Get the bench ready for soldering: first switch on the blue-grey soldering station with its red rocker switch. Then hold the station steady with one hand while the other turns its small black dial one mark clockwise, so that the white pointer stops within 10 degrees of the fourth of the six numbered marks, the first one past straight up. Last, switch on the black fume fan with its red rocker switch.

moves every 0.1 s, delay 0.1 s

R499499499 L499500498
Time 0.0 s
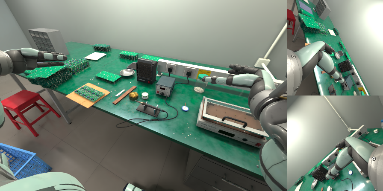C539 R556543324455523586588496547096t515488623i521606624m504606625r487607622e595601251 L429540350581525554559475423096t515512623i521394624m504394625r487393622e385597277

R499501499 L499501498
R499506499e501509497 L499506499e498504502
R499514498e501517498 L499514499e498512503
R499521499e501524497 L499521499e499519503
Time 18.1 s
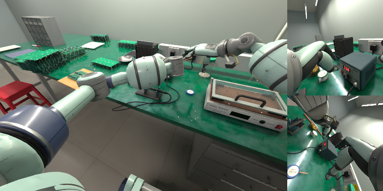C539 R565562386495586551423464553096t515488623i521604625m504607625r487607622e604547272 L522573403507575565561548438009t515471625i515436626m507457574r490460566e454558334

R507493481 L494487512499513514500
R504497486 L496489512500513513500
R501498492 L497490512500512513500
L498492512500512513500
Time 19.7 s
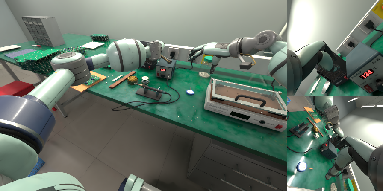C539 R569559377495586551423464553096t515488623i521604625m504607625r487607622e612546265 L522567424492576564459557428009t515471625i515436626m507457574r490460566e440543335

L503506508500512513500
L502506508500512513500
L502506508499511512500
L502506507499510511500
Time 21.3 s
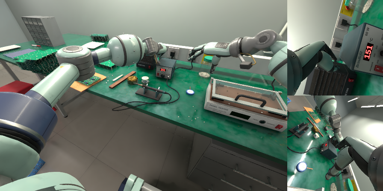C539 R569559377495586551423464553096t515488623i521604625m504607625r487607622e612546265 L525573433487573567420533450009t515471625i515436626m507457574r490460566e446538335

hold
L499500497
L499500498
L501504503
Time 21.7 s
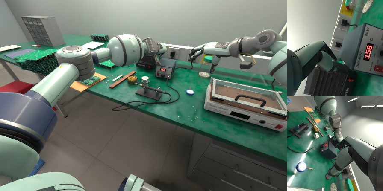C539 R569559377495586551423464553096t515488623i521604625m504607625r487607622e612546265 L525573433487573567420533450009t515471625i515436626m507457574r490460566e446538335

L503509508500501501500
L504513514500502501500
L504514516500502500500
L502512513500502500500
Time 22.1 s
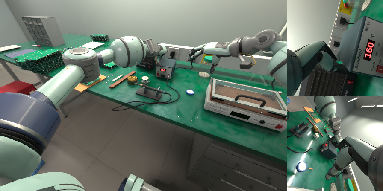C539 R569559377495586551423464553096t515488623i521604625m504607625r487607622e612546265 L526576438488573567419532451009t515471625i515436626m507457574r490460566e452540335

L500509508500502500500
L495505501500501501500
L489502495
L485501493500499502500
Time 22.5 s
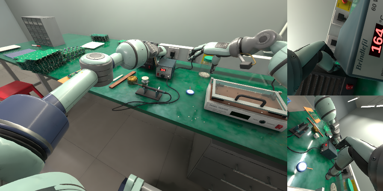C539 R569559377495586551423464553096t515488623i521604625m504607625r487607622e612546265 L527580444489573567418532453008t516470625i515436626m507457574r490460566e461543334

L483501493500499502500t497505501
L482502494499499503500t495509501
L481502495t494512502e499502501
L479503496499499503500t493515503e498502499
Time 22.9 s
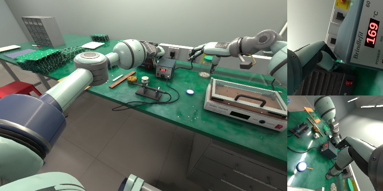C539 R569559377495586551423464553096t515488623i521604625m504607625r487607622e612546265 L524581443487573567417529453000t519461622i515436626m507457574r490459566e457543335

L477504496t492518504r500501501e496504501
R498500499 L477506497499499502500t491522504
L476506498499498502500t489525504
L480504496t488529505
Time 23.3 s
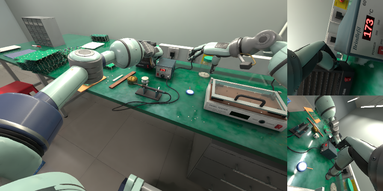C539 R569559377495586551423464553096t515488623i521604625m504607625r487607622e612546266 L521580442486573567416527453000t520457621i515436626m507457574r490460566e452541335

L484502493500497502500t487532505
L487500490t486534504
L488498488499497502500t486534503
L488497489t487530501
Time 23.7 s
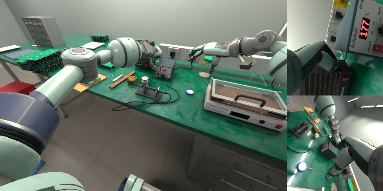C539 R569559377495586551423464553096t515488623i521604625m504607625r487607622e612546265 L519580440484573567416526452001t518463622i515436626m507457574r490460567e448540335

L490498492t488524500
L491500495t490516499
Lt491509499
Lt492503499
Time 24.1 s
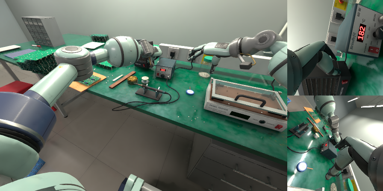C539 R569559377495586551423464553096t515488623i521604625m504607625r487607622e612546265 L517579436482573566417525450026t512487626i515436626m507457574r490460567e444539335

L494500499t494499500
Lt495495500
Lt496493500
Lt496492499
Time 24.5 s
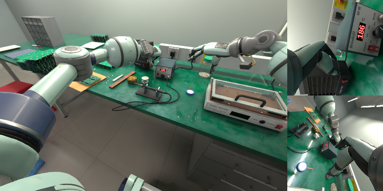C539 R569559377495586551423464553096t515488623i521604625m504607625r487607622e612546265 L517579436482573566417525450024t511485626i515436626m507457574r490460567e444539335

Lt497492499
Lt497493498
Lt497494499
Lt497496499
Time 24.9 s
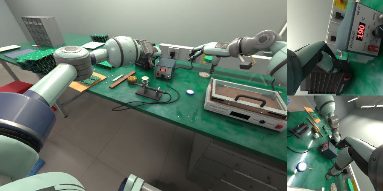C539 R569559377495586551423464553096t515488623i521604625m504607625r487607622e612546265 L517579436482573566417525450012t513474625i515436626m507457574r490460567e444539335

hold
Lt497500499
hold
hold
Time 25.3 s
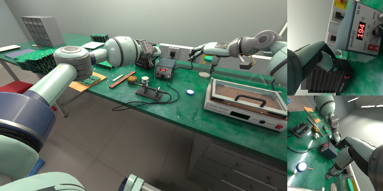C539 R569559377495586551423464553096t515488623i521604625m504607625r487607622e612546265 L517579437482573566417524450007t514468624i515436626m507457574r490460567e444539335

Lt498504501
hold
Lt499505501
Lt499505501
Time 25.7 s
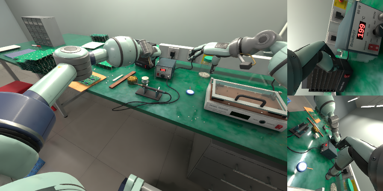C539 R569559377495586551423464553096t515488623i521604625m504607625r487607622e612546265 L516579437482573566417524450007t513468624i515436626m507457574r490460567e444539335

Lt499505501
Lt499505501
hold
hold
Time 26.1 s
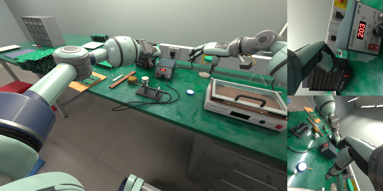C539 R569559377495586551423464553096t515488623i521604625m504607625r487607622e612546265 L516579437482573566417524450009t514470624i515436626m507457574r490460567e444539335

Lt501499500
Lt502499500i499496500m499500501
Lt501514502i500484500m499497510r500500505
Lt499535499i500456494m497473535r498490528
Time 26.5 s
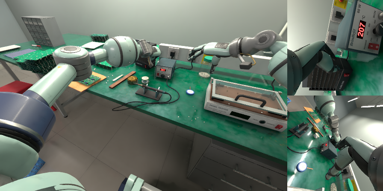C539 R569559377495586551423464553096t515488623i521604625m504607625r487607622e612546265 L516579437482573566417524450012t514473625i515436626m506457574r490460567e444539335

Lt499551490i504448487m497435538r497453547
Lt499546483i503454482m497421520r497424536
Lt499529485i505475487m500443501r498427511
Lt501515488i503488492r501451490
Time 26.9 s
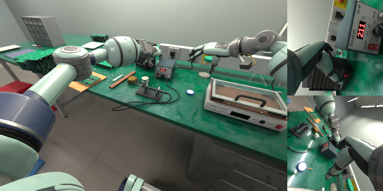C539 R569559377495586551423464553096t515488623i521604625m504607625r487607622e612546265 L516579437482573566417524450096t514521618i518382615m503399617r487419615e444539335

Lt502506494m501490495
Lm501494497r501490495
L500500498t501494505i501505504m500502503r500503504
L501501501501500500500t500489508i500508507m500508507r500509508
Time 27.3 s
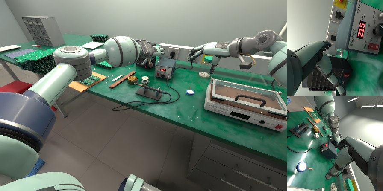C539 R569559377495586551423464553096t515488623i521604625m504607625r487607622e612546265 L516579437482573566417524450096t515536607i521370607m504371609r487370605e444539335

L502502505501499501500t500489508i500511509m500511509r500508507
L502504507502499501500t500498502i500501500m500500499r500504503
L502506508502499501500t500506496i500501500m500500501r500502501
L500508508503499502500t500503498i500502502m500502502r500503502
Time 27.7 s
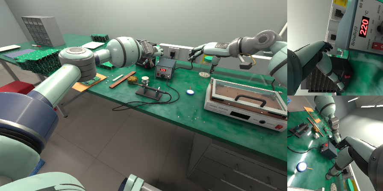C539 R569559377495586551423464553096t515488623i521604625m504607625r487607622e612546265 L517580440481572567417525449096t515526615i521380615m504379616r488378613e448540335

L499507506503499502500t500499501i500503503
L498508504i500504503
L497507502502500501500t500497502
L497506499t500498501
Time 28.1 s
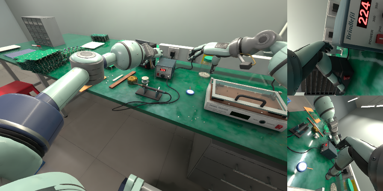C539 R569559377495586551423464553096t515488623i521604625m504607625r487607622e612546265 L517583445478569569417524449096t515528614i521381616m504381618r488381614e455543335

L497503497t500499500m500501500
L498501495t500495503i500504502m500503501
Lt500500501i500499500m500501500
Lt500496502i500501501m500501501
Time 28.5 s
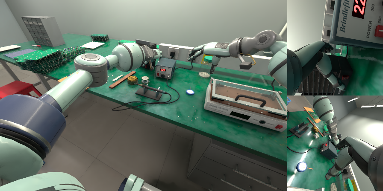C539 R569559377495586551423464553096t515488623i521604625m504607625r487607622e612546265 L517585446478568570417525450096t515525615i521383617m504382618r488381615e457544335

Lt500501499i500498499m500498499
L498500494t500498501i500503502m500502502r500504503
L497502494500499501500t500495503i500506504m500506504r500508505
L497503494t500491505i500510506m500510506r500510506
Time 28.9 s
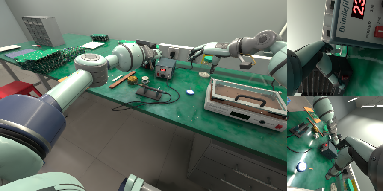C539 R569559377495586551423464553096t515488623i521604625m504607625r487607622e612546265 L517585446478568570417525450096t515523617i521383618m504382618r488382615e457544335

L498503494t500490506i500511506m500511505r500511504
L498502494i500511504m500511503r500511502
Lt500495502i500511502m500511501r500511501
Lt501502499i500509501m500510500r500510500
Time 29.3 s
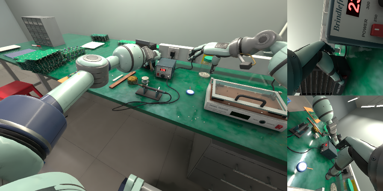C539 R569559377495586551423464553096t515488623i521604625m504607625r487607622e612546265 L517587447477568569417524449096t514514622i521396625m504395625r488396621e457545335

Li500509500m500510500r500510500
Li500509500m500510500r500499500
L497499494i500510500m500511500
Li500510500m500511500
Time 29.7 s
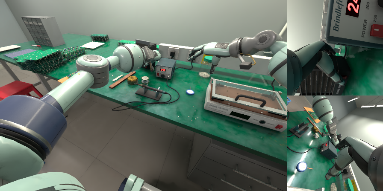C539 R569559377495586551423464553096t515488623i521604625m504607625r487607622e612546265 L517587447477568569417524449092t515516621i521409625m504408625r488404621e457545335

Lt500495502i500502500m500501500r500501500
Lt500485504i500506500m500503500r500503501
Lt500475505i500511500m500506499r500504501
Lt501474504i500515500m500509499r500504501
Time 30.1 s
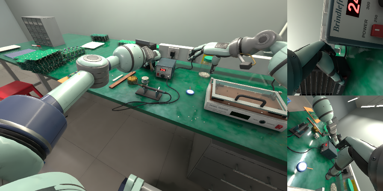C539 R569559377495586551423464553096t515488623i521604625m504607625r487607622e612546265 L517587447477568569417524449087t515513622i521412625m504410625r488402621e457545335

Li499521498m500515498r500504500
L497500494t503474504i499519498m500517498
Lt503473504m501518498r500504500
Lt503472504i499513498r500504500
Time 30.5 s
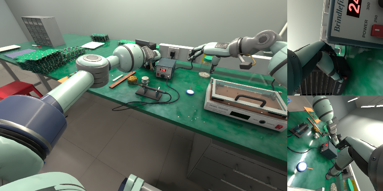C539 R569559377495586551423464553096t515488623i521604625m504607625r487607622e612546265 L517586447477568569417523449079t514509624i522419625m503410626r488405622e457545335

Lr500504500
hold
Lt504472504r500504500
hold
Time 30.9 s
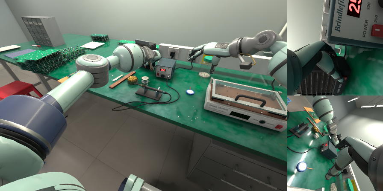C539 R569559377495586551423464553096t515488623i521604625m504607625r487607622e612546265 L517586447477568569417523449079t514509624i522419625m503411626r487408621e457545335

hold
hold
L498499493500500500500
Lt504473504i498513499r500504500
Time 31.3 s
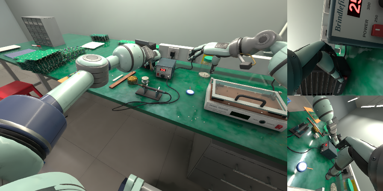C539 R569559377495586551423464553096t515488623i521604625m504607625r487607622e612546265 L517586447477568569417523449079t514509624i522419625m503411626r487409621e457545335

hold
hold
hold
Lt501487503i499507499m501508499r500502500
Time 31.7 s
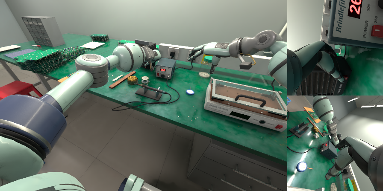C539 R569559377495586551423464553096t515488623i521604625m504607625r487607622e612546265 L517586446477568569417523450078t516509624i521419625m503411626r487410621e457545335

Lt499500500i501500500m501500500r500499500
Li500499500m500499500
Lt500501500r500499500
Li499499500m500499500r500499500
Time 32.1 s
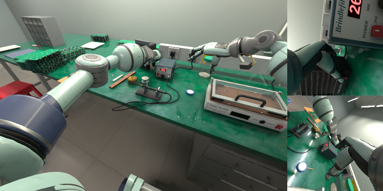C539 R569559377495586551423464553096t515488623i521604625m504607625r487607622e612546265 L517586446477568569417523450082t515511624i522418625m503410626r487409621e457545335

Lr500499500
Lt501504498i499495500m500496500r500495500
Lt500508496i499487499m501488499r500491500
Lt499511494i499478498m501482498r500483499
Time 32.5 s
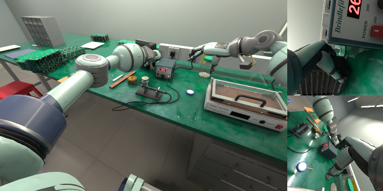C539 R569559377495586551423464553096t515488623i521604625m504607625r487607622e612546265 L517586446477568569417523449085t516511623i522416625m503407626r487406621e457545335

Lt500511494i499473495m501484497r500482497
Lt501511494i500480494m500489496r500484495
Lt499511493i500489494m500491495r500487493
Lt499507494i500493495m500493495r500495495
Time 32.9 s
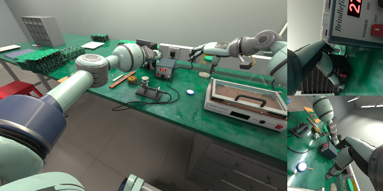C539 R569559377495586551423464553096t515488623i521604625m504607625r487607622e612546265 L516586446476568569417523449096t516525616i521386621m504388623r487385618e457545335

Li500493495r500500498
Lt500500499i500494496
Lt500498502i500496497
Lt500497503i501496497
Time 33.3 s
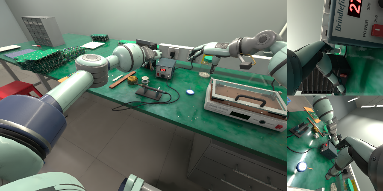C539 R569559377495586551423464553096t515488623i521604625m504607625r487607622e612546265 L517586446477568569417523449096t515532610i521383619m504381618r488380614e457545335

Lt500498502i501496497
Lt500498501i500496497r500501500
Lt500497501i500496497
Lt500497502i500496497
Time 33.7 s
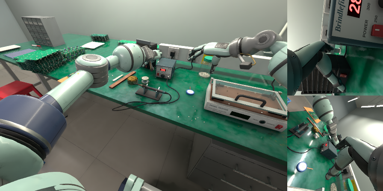C539 R569559377495586551423464553096t515488623i521604625m504607625r487607622e612546265 L517586446477568569417523449096t515529614i521383619m504381618r488381614e457545335

Lt500497502i500496497
Li500497497
Li500497497
L500497493i501497497
